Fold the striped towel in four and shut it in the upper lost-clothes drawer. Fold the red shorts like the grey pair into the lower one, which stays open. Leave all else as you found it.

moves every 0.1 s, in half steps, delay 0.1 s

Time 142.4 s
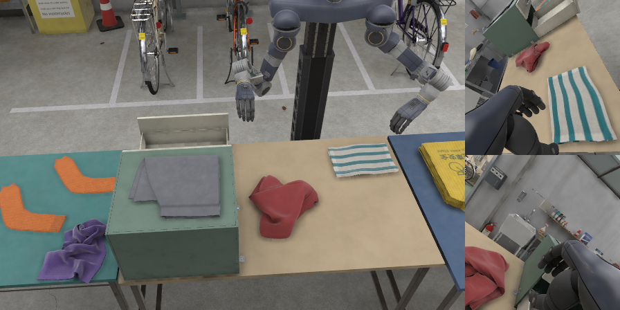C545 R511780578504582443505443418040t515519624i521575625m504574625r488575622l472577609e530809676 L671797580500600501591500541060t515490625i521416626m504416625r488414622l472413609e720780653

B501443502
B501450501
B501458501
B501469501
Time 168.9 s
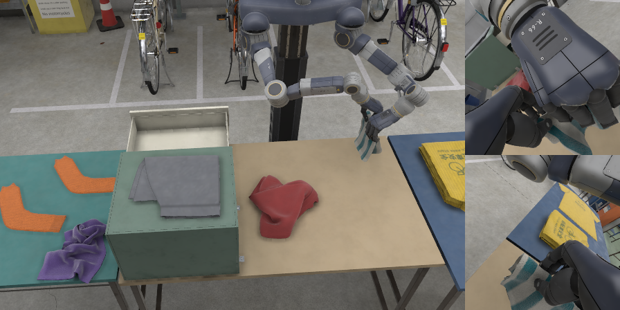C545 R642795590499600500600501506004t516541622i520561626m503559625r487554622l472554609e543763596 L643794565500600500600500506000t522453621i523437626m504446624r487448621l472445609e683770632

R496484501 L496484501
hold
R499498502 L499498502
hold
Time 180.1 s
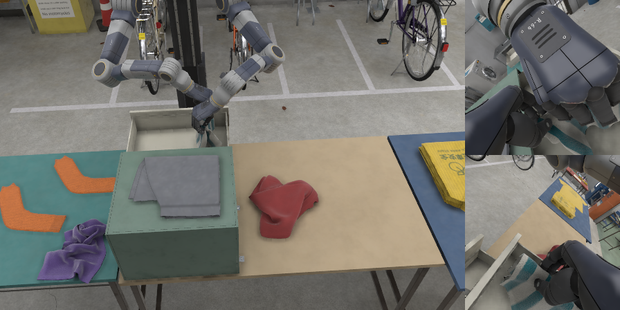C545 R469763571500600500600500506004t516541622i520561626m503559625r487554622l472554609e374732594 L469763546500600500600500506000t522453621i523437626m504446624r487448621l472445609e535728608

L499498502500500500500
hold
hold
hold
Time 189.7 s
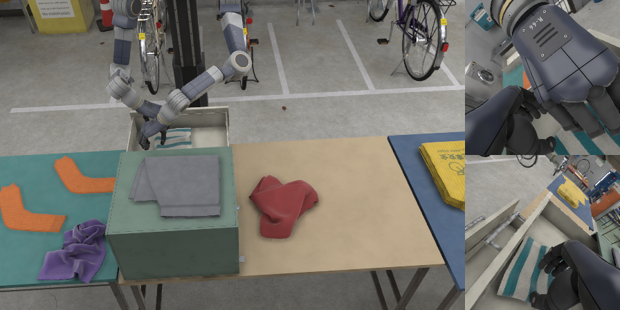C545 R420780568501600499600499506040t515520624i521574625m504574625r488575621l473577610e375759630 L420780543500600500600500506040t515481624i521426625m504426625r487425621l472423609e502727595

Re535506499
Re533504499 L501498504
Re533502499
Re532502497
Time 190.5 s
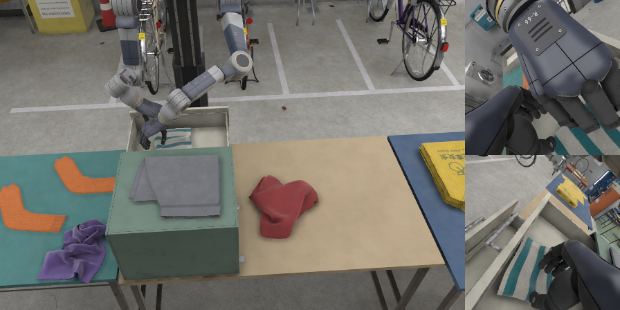C545 R419777568501600500600499504040t515520624i521574625m504574625r488575621l473577610e387761631 L421780544499600500600501506040t515481624i521426625m504426625r487425621l472423609e503727595

R490448515501518498500 L528490517
R494458524498526494500 L530490519
R497470534497530490500 L531490521499500498500
R497476542497530488500 L531492522
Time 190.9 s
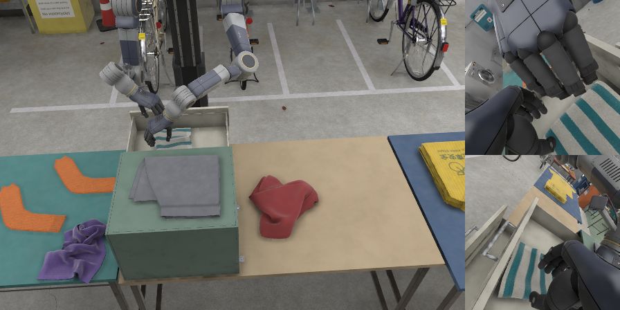C545 R417767571503600499599497489040t515520624i521574625m504574625r488575621l473577609e387761632 L426778546499600500600501506040t515481624i521426625m504426625r487425621l472423609e509729597

R496480547497530488500 L531494521
R495484549498530486500 L531496521
R497490549496530487500 L531498521e529506515
R498496546495530489500 L531500521e529504515
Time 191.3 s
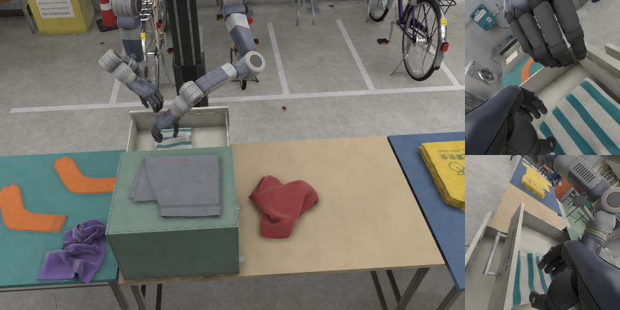C545 R416762580512599495593487467040t515520624i521574625m504574625r488575621l473577610e390764646 L433777550500600500600500506040t515481624i521426625m504426625r487425621l472423609e516731600

R498498546495530489500 L531500521
R502500545492530488500 L529502523500498500500
R507502546490530488500 L529502523
R508502545491530490500e525456628 L529504521500498500500
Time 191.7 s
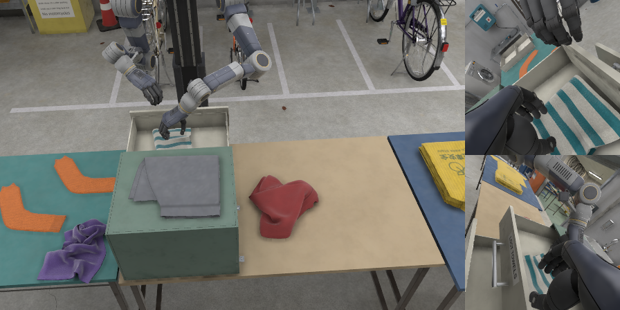C545 R416762590519597487582477447040t515520624i521574625m504574625r488575621l473577610e395763668 L440777555500600500600500506040t515481624i521426625m504426625r487425621l472423609e522733605

R512504544491528490500e527438634 L529506523
R515506546489528489500e536414635 L529508523500498500500
R516506543489528489500e540396628 L527508522
R515506539491526490500e536386606 L524508520
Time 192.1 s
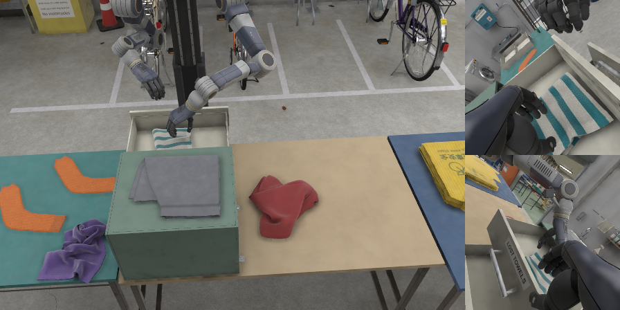C545 R419763599523594475566466433040t515520624i521574625m504574625r488575621l473577609e402749698 L446778559500600500600500508040t515481624i521426625m504426625r487425621l472423609e528737610

R513508534493522491500 L519506516500498500500
R509508525494516493500 L514506513
R504506515497510497500 L508504508
hold
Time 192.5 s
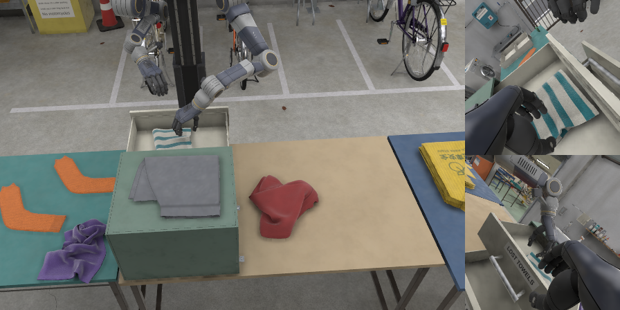C545 R422764605524591466552458425040t515520624i521574625m504574625r488575621l473577609e408727716 L451780562500600500600500509040t515481624i521426625m504426625r487425621l472423609e531739615

hold
hold
hold
hold
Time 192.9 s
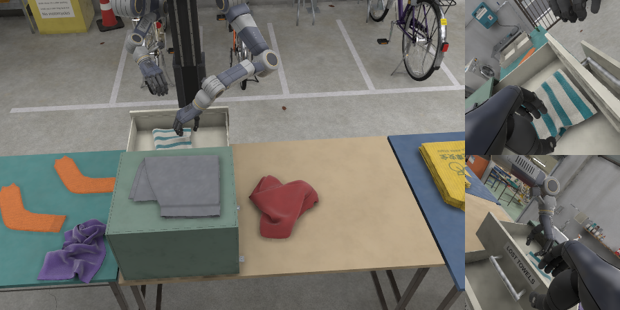C545 R422764606523591465550458424040t515520624i521574625m504574625r488575621l473577609e409724717 L451780563500600500600500509040t515481624i521426625m504426625r487425621l472423609e531739616

hold
R499500504
hold
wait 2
R499496496501496502500 L498498499
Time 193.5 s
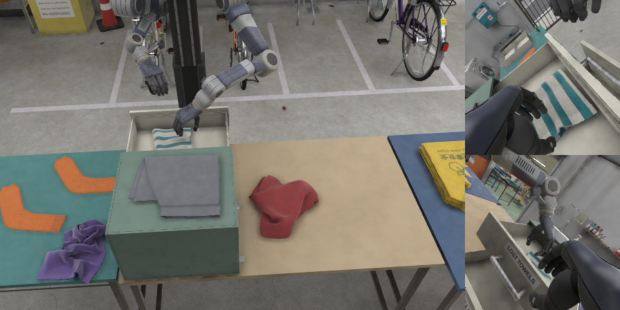C545 R422764606523591465550458424040t515520624i521574625m504574625r488575621l473577609e409724717 L451780563500600500600500509040t515481624i521426625m504426625r487425621l472423609e531739616

R499492490501490504500 L496498495t500499500
R502490483504484505500 L497500490500498500500
R502490479506480507500 L497500488501498502500i500501500m500501500r500501500l500501500
R501488475507476509500 L496498487499498502500
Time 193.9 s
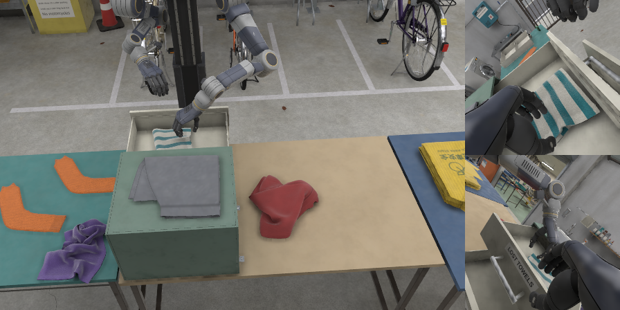C545 R423763603523592469558461429040t515520624i521574625m504574625r488575621l473577609e407733712 L451781561500600500600500510039t515480624i521426625m504426625r487425621l472423609e530739615

R503490472508472508500 L498498484499498502500t500499500
R505492472508472508500 L498500484499496502500
R505494472507472510500 L498502486r500501500l500501500
R505494474507472510500 L497500488501498502500i500501500m500501500
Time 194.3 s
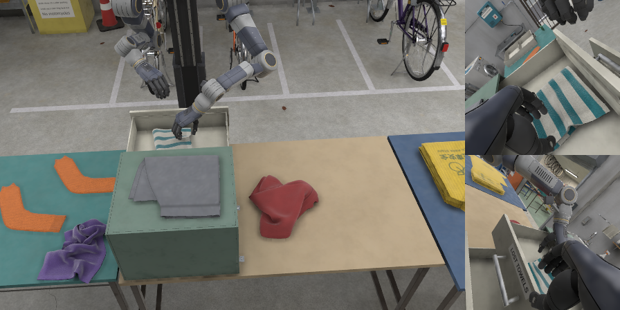C545 R423761597522595479574470440040t515520624i521574625m504574625r488575621l473577609e400753691 L450781557498600499599502512037t515479624i521427625m504427625r487426621l472424609e529738614

R507496473507472510500 L497500488499498504500
R507496473507472509500 L497500490499498502500t500494499i500503499m500502499
R508498475508472508500l500499500 L498502492501496502500t500499500i499500500m500501500r500501500l500501500
R510498475507472510500 L498500492t500493499i500503500m500502500
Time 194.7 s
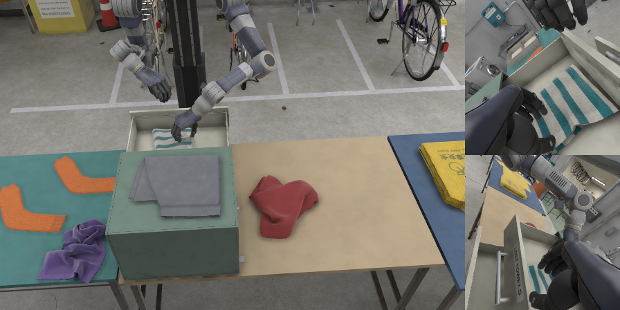C545 R425761590518598491588480458040t515520624i521574625m504574625r488575621l473577609e392764662 L449781554496600500599504514032t515476624i521429625m504428625r487427621l472425609e528738612

R511500474503472512500t500501500i500501500r500499500 L496502495499498502500t500501500i500500501m500501500r500501500
R518504474501472510500t501506500i500498500m500499500 L497502497499498502500t500495500i500502500
R522510475501470510500t500502500m500498500r500498500l500499500 L499502498499498502500t500503501i500499500
R527514476501470512500t501509499i500496500m500497500 L498502501499498504500
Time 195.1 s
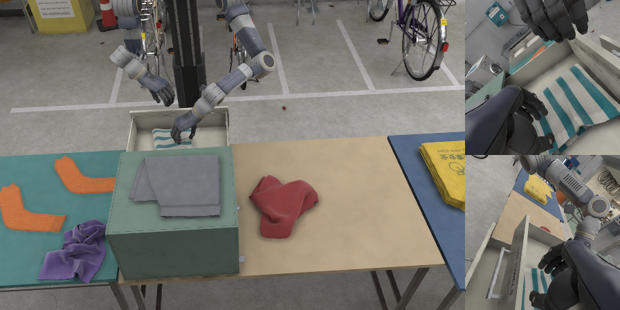C545 R427761585512599496596487475037t515522624i521573625m504574625r488574621l473576609e390764649 L449782552494600499599506515029t515474624i521430625m504430625r487428621l472426609e527739612

R529518477501472512500t500499500i500499500m500498500l500498500 L498504501499498504500i500499500
R529522477501472510500t500505499i500499500r500499500 L498506501499498502500
R528526480501472510500t500497500i500501500r500499500l500498500 L499508502499498502500
R527530484501472510500i500499500m500499500r500499500 L497512503499498504500
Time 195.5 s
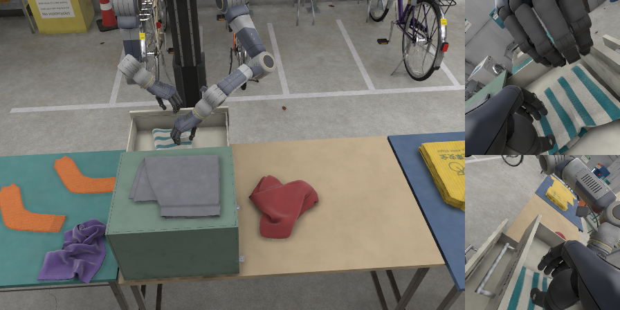C545 R433766579504600499600496498031t515526624i521571625m504572625r488573621l473574609e390762636 L448783552492600498598509517033t515477625i521429625m504430625r487428621l472426609e527740613

R524534489501474510500t500497501 L497514503e501504502
R519542493498480509500 L497514503499498502500
R515552496498488507500 L498514501499498504500
R513564501499492504500 L498514501
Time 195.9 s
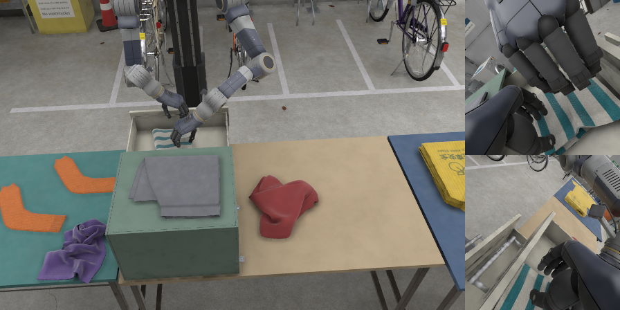C545 R438775576496600499599504515033t515523624i521570625m504571625r488572621l473573609e390761630 L447786552489599498598511518033t515477625i521429625m504430625r487428621l472426609e527741615

R511568501499494502500 L497512503501498502500
R507558502 L497508503499498502500
R505542503498498501500 L499506502
R502522501
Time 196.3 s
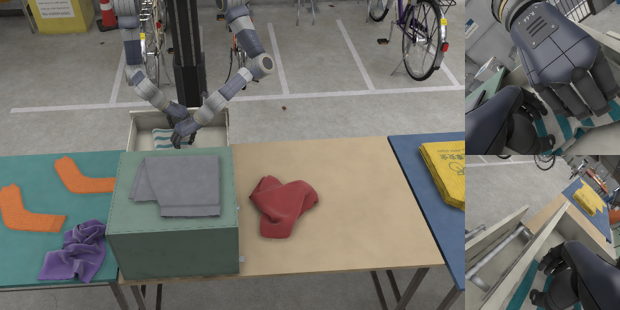C545 R440788576494600499598506519033t515523624i521570625m504571625r488572621l473573609e390762633 L447789552487599497597513519033t515477625i521429625m504430625r487428621l472426609e526743616

hold
R499500502500500500500
R499498502
R499500502 L499500502
R501508502 L499510502
R501518502 L499520502
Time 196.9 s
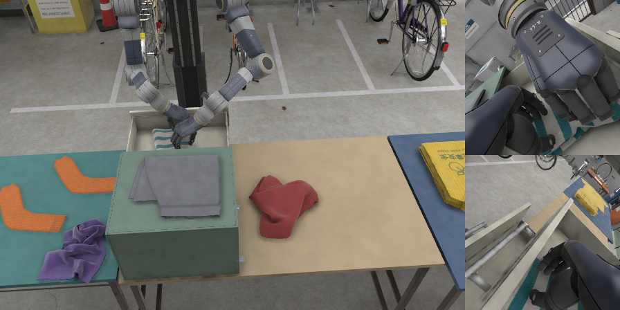C545 R440790576494600498598506519033t515523624i521570625m504571625r488572621l473573609e390762634 L447789552487599497597514519033t515477625i521429625m504430625r487428621l472426609e526743617

R499520502 L501520502
R499516502 L501514502
R499512502 L499510502
R499510502 L499510502
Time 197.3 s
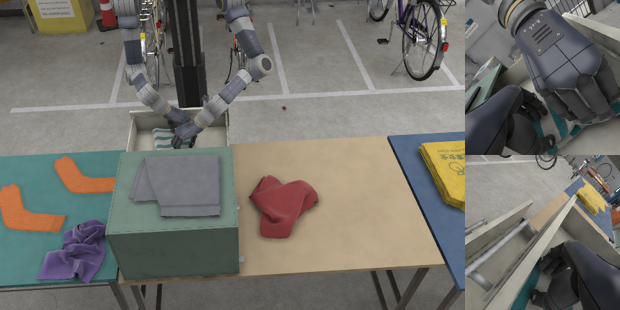C545 R440794576494600498598506519032t515523624i521570625m504570625r488572621l473573609e390762635 L447793552487599497597514519033t515477625i521429625m504430625r487428621l472426609e525745617

R499510502t500499500i501501501m500501501 L501508502
R499512502 L501508502m500499501
Ri501502501m500502501 Lt500501500
L499506502
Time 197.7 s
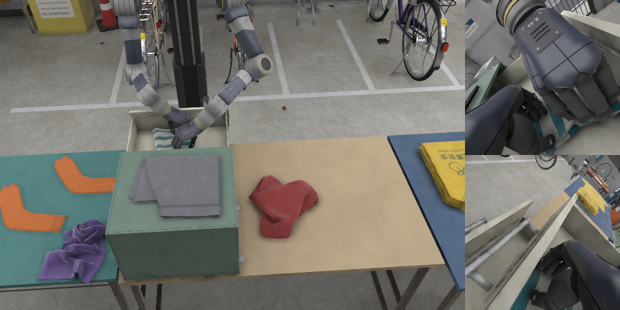C545 R440795576494600498598506519032t515523624i521569625m504570625r488571621l473573609e390762636 L447794552486599497597514519032t515476625i521429625m504430625r487428621l472426609e525745618

Rm500503501
hold
Ri500501500m500502501r500497500l500497500 Lr500503500l501504500
R497510503t501511498i500495499m500498500r500493500l500493500 L499506502t501490498i500505499m500502499r500506500l501507500
R496508501t502523494i499488497m500495499 L496506501t502478494i500511497m500506498
R494508502t504537486i499481494m500491497 Lt504465487i500518495m500509497
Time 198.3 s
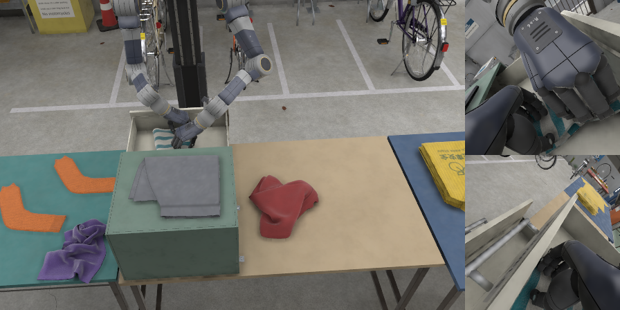C545 R440795576494600498598506519027t515526624i521568625m504568624r488567621l473569610e390762636 L447795552486599497597514519026t515472624i521431625m504431625r487432621l473431609e524745617

R494506502t505538481i499478492m500489496r500497500l500497500 L496504501t504463482i499521493m501511497r500503500l500502500
R494506502t504531484i500480493r500496500l500497500 Li499519493m501511497r500503500l500503500
R494506502m500491498l500497500 L496504501i499520493m500512497r500504500l500503500
R492506502i500479492m501490498r500496500l500497500 Lt504473485i499521493r500504500l500504500
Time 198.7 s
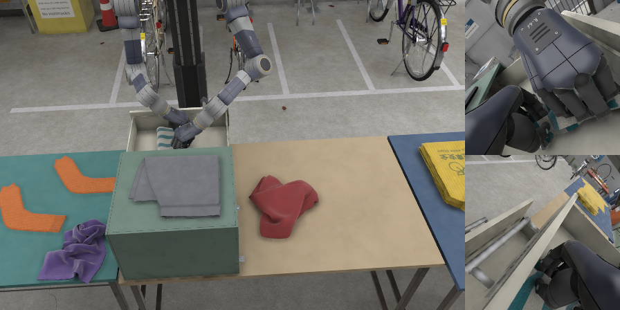C545 R440795575494600498598506519007t516542620i521563624m504564623r488563622l473565610e390762636 L446795552486599497597514519006t516457620i521436624m504435624r487435621l473434609e524745617

R490506503t504528484i498477491m501489497r500496500l500496500 L496504501t504472484m500513496r500504500l500503500
Rt504529483i498477491m500488497r500496500 L496506501t504471483i500522492m501513496r500504500l500504500
R492508502t504530483r500496500l500497500 L496506499t505470482i501523491m501514495r500504500
R492506500i501476491m500489497r500496500l500498500 L496506499i500523491r500504500l500503500
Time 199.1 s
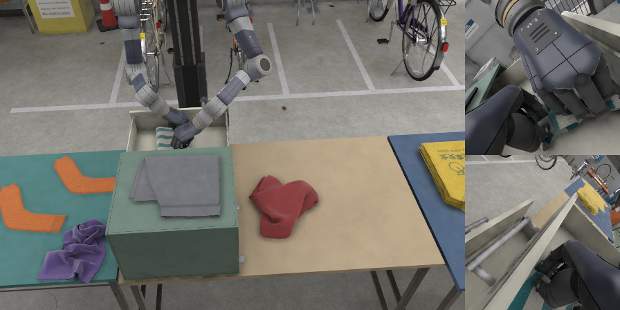C545 R439795576494600498598506519005t516541621i519562624m504561624r488560622l473561610e390762636 L445795552486599497597514519005t517457621i521438625m504437625r487439622l473439609e524745617

R492508500t504531482i500476490m501489496l500498500 L496506501t503469482i497523491
R492508500t504532482i500475490m501488496r500497499l500498500 L494506502t503468481m501513495r500503500l500502500
R490508503t504532481r500497499l500498500 Li497524490
Rt502533481m501488496r500496499l500498500 L498508499t504468481m501514495r500503500l500502500
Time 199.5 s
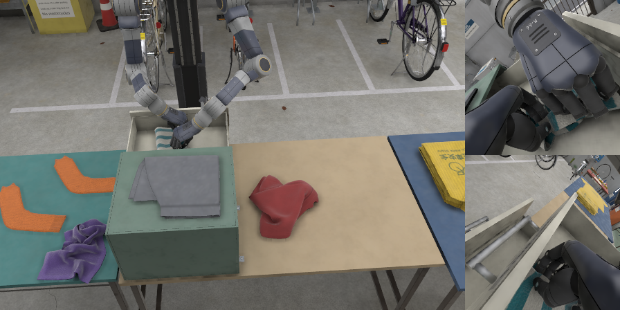C545 R438795575495600498598506519004t519541621i525560625m504560624r487558622l473558610e390762636 L444794552486599497597514519004t517457621i521438625m504438625r487442622l473441609e523745616

Ri495476489m500488495l500498500
R495508504t502534480m500487495 Lt504467480i498525489m500514494
Ri496475489r500497499 Ll500501500
Ri499474488r500497499l500499500 Lm501514494r501502499
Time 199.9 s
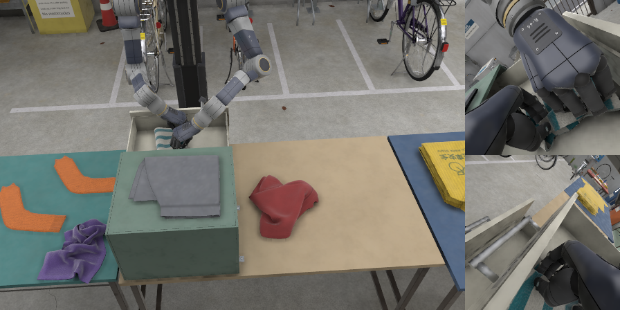C545 R438795575494600498598506519003t517542621i520561625m503559624r487556622l473556610e390762636 L444794551486599497597514519003t516457621i519439625m504439625r487444622l472443609e523745616

Ri500473488
Lt505466480
R497506503t504534480r501497500l500499500 L500506500
R497500503i499473488m502488495 L500500500
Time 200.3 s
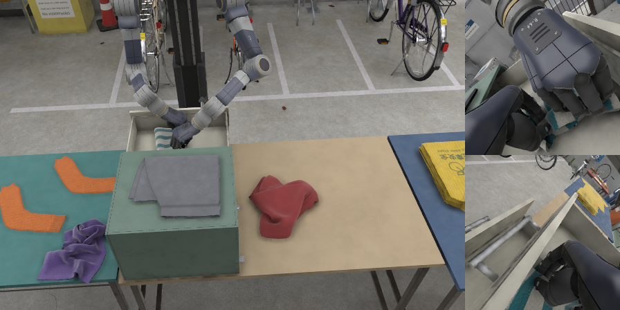C545 R438795575494600498598506519003t518542621i520561626m503559624r487556622l473555610e390762636 L444794551486599497597514519003t516457621i516439625m504439625r488444622l472444609e523745616

R497492503 L500492500t505466479i503525490m501514494r500502500l500501500
R497482503i499472487m501487494r500496499l500499500 L500482500
R495472504t503534479m500486494 L498472501i502526489e507486490
R495464504 L495462504t503466479i498526488m499514494r500502500l500501500e509482487
